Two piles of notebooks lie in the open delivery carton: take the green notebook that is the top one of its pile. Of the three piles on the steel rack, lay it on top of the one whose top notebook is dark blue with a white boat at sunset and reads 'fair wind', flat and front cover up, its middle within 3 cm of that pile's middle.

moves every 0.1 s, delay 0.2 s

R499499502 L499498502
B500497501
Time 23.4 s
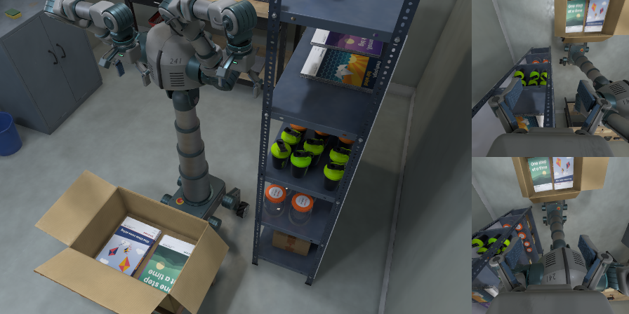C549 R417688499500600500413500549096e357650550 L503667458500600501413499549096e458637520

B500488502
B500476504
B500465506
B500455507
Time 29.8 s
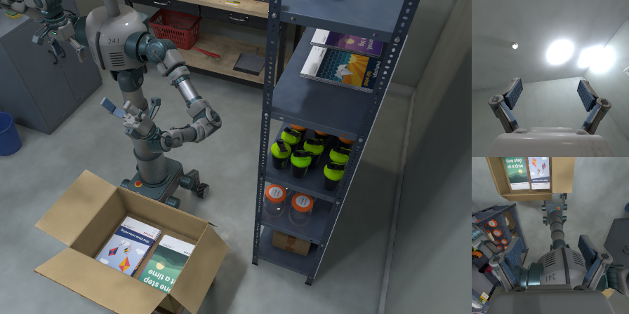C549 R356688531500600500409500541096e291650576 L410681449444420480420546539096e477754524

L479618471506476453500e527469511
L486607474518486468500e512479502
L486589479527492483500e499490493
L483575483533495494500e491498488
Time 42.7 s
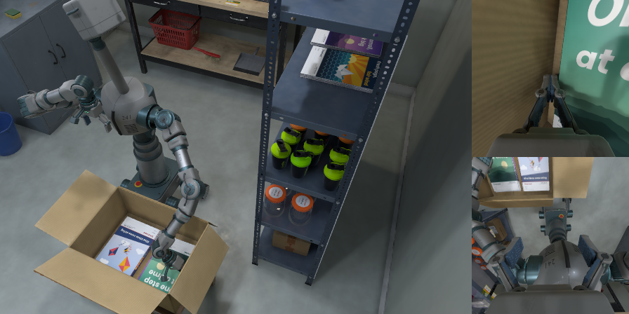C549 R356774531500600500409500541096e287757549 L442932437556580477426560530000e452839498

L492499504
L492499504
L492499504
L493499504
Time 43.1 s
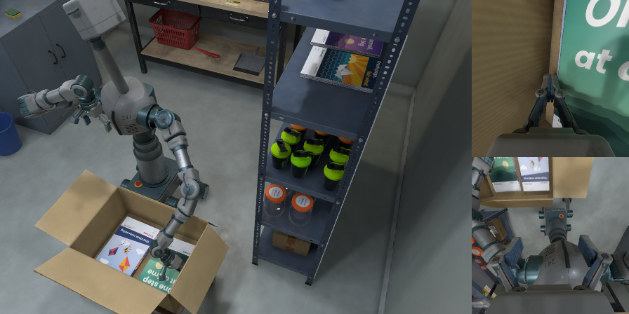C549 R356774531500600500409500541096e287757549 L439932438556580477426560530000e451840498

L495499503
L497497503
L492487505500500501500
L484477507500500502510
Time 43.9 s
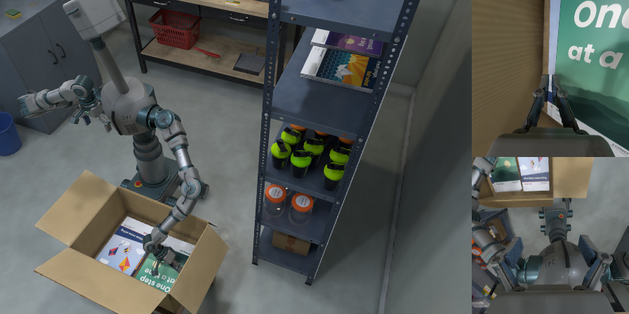C549 R356774531500600500409500541096e287757549 L427925443552582477424557531007e452837497

L451496521502500505500
L451497521502500505511
L451501521503500505500e473508497
L453505520502500505500e472508497
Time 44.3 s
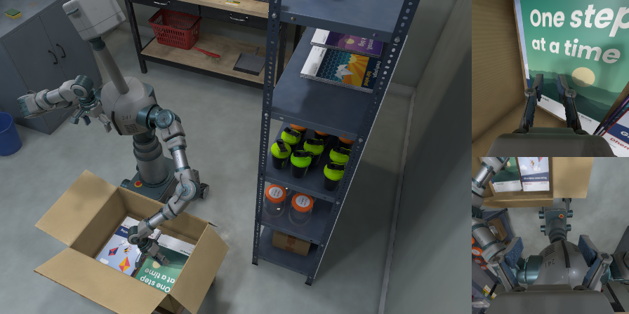C549 R356774531500600500409500541096e287757549 L406923452545587480420550533028e444839495

L466509515501500504500e476510500
L480512509501500503500
L492508504
L498502502
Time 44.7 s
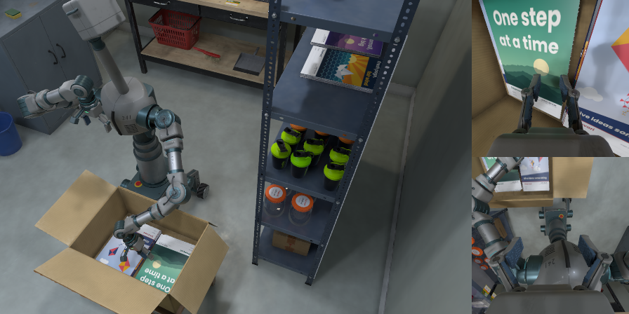C549 R356774531500600500409500541096e288757549 L388926459540590483417544534035e434843495

hold
hold
hold
hold
L500499500
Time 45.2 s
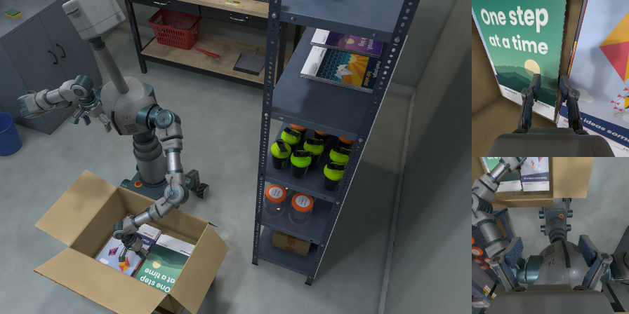C549 R356774531500600500409500541096e288757548 L387928459539591483416542535035e434844495

hold
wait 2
L502503500
L505508499
L505509499
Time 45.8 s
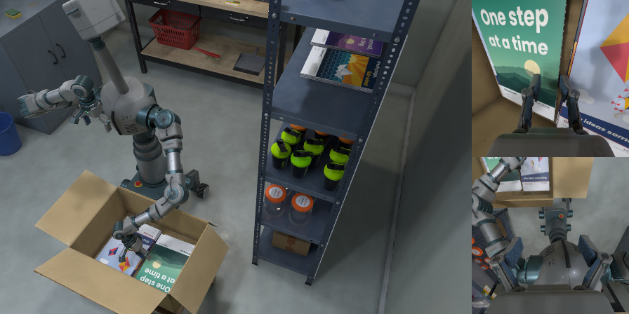C549 R356774531500600500409500541096e288757548 L387928459539591483416542535035e433844496

L506510498
L503508499
L502505500499500499500
L503503500497500493500
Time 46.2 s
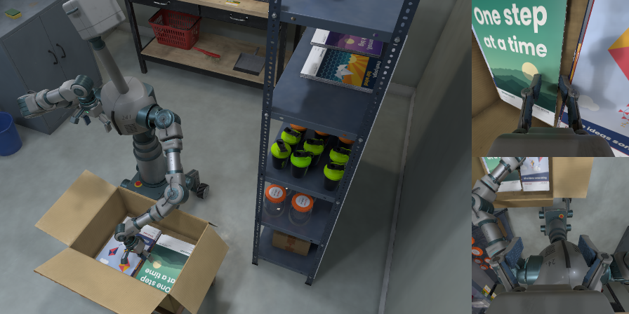C549 R356774531500600500409500541096e288757548 L389932458539591483416542535034e433845496

L503502500495500487500
L501498501494500485500
L501497501494500485500
L501498501494500485500
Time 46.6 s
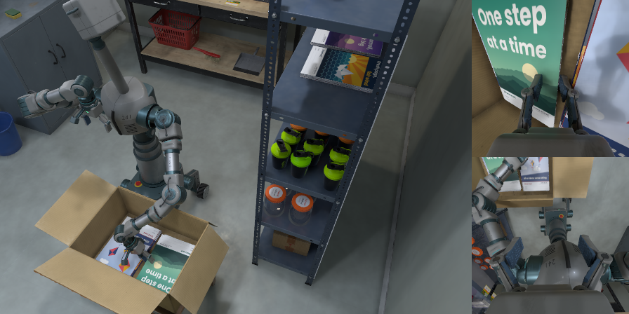C549 R356774531500600500409500541096e288757548 L390933458549585479422553532034e427847497

L501498501494500486500
L501495501495500489500
L502492501496500492500
L506489499497500493500
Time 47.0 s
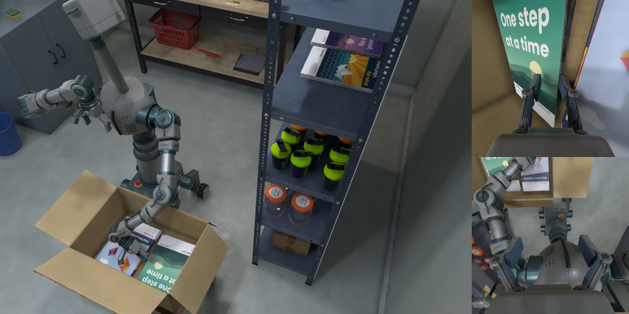C549 R356774531500600500409500541096e288757548 L391932457565571473434570527034e418849498

L511486497498500495500
L518487494498500496500e508492495
L523488491
L517484494499500498500
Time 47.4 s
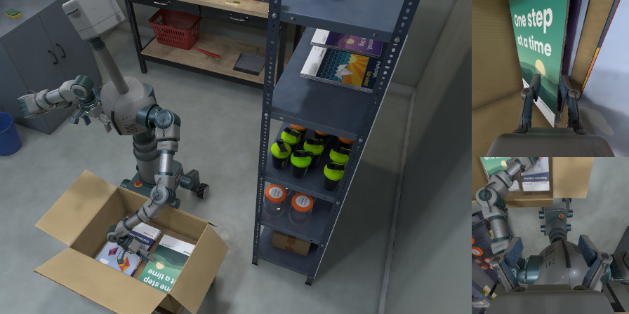C549 R356774531500600500409500541096e288757548 L394928456570565470440576525035e419848497

L510477497499499497500
L508471498499499497500
L510469497499500497500
L512469496
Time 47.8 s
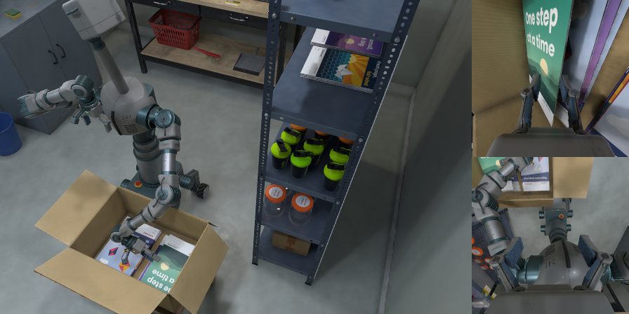C549 R356774531500600500409500541096e288757548 L401921453573562469443579523035e426843494

L513472496499499498500
L511479496499499497500
L509487497499500497500e502493497
L508496498
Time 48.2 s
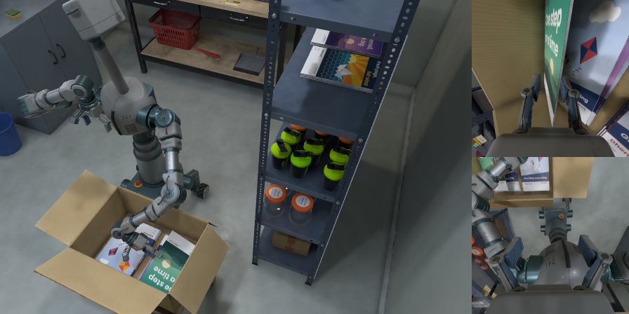C549 R356774531500600500409500541096e288757548 L406909451574559469445581522035e433837492

L509502497
L510505497
L509505497500499499483
L503506500
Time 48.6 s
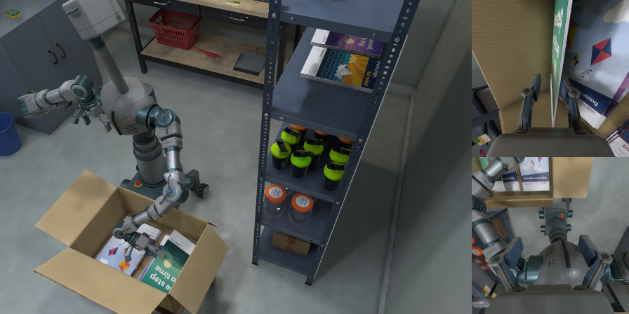C549 R356774531500600500409500541096e288757548 L410908450575557468447582522035e435836492

L497506502500500500472
L495506503
L496506503499500500494
L497503502
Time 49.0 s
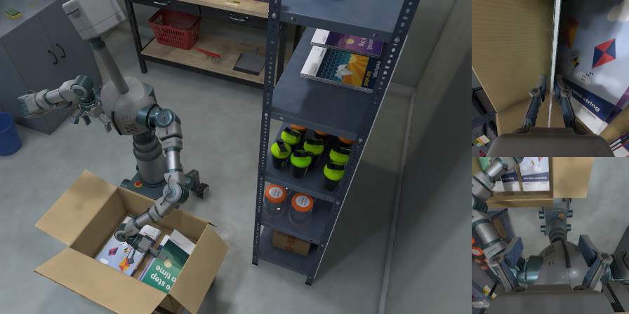C549 R356774531500600500409500541096e288757548 L411912449576557469447582522004e433838493

L499500501
hold
L499498501
L496494502
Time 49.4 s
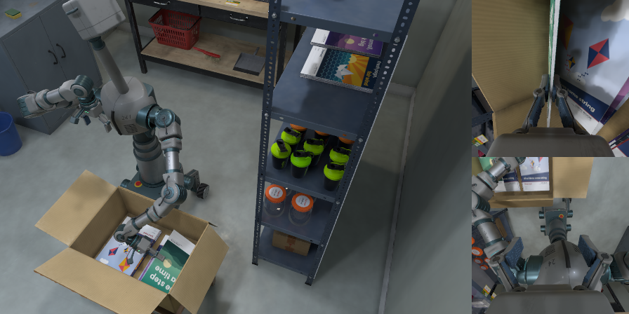C549 R356774531500600500409500541096e288757548 L410913450576556469448583521004e431840493

L492487504
L489475506
L488469507500500500500
L492477505
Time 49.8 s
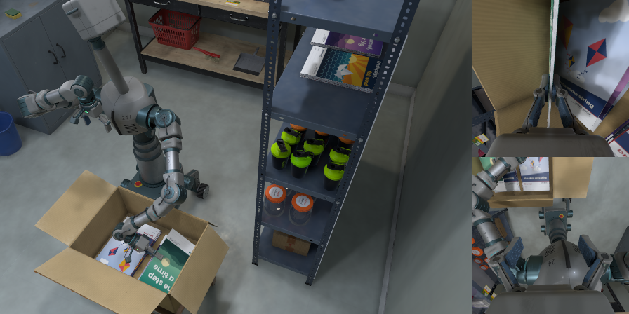C549 R356774531500600500409500541096e288757548 L407908451575557468447582521004e432838492

L497490502
hold
hold
R491499506e490498506 L498482502499500498500e496484493
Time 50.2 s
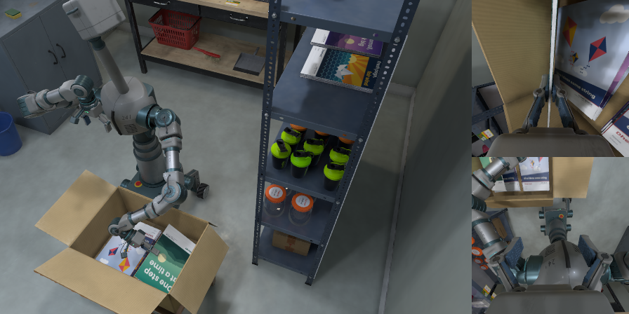C549 R356774531500600500409500541096e288757548 L405903452575558468447582522004e432836491

R482499510e479493514 L496464503e495469487
R474498513e472490521 L494450503499500498500e495459486
R471498515e470488526 L494445503499499497500e492451486
R470499515e471488530 L495443503499499496500e488445488
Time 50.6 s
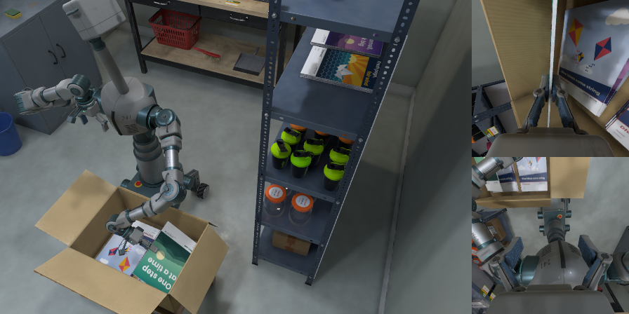C549 R350774534500600500409500541096e280753554 L403891453576556467448583521004e432824487

R470499515e473489531 L495442503499499496500e487443492
R471498515e475490532 L494442504498499497500e487444497
R471498515e477491534 L494442504498499497500e487446501
R471499515e478495531 L495442504499500496500e487448504
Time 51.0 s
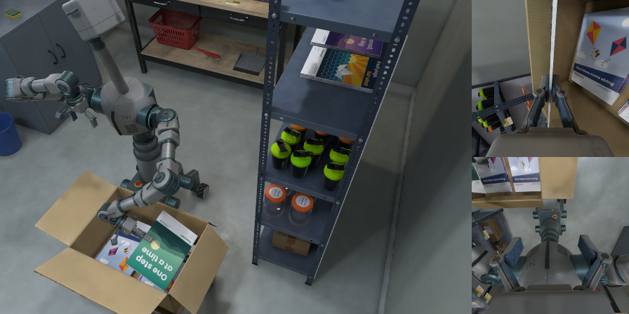C549 R335774541500600500409500541096e267748569 L401864454579551466453586519004e428800484

R471499514e479503524 L494442504500502495500e486449508
R471498514e479509518 L492442504500505493500e484450511
R471498514e479512516 L490443504501507491500e483453514
R471499514e480512517 L489446504502510489500e483457516
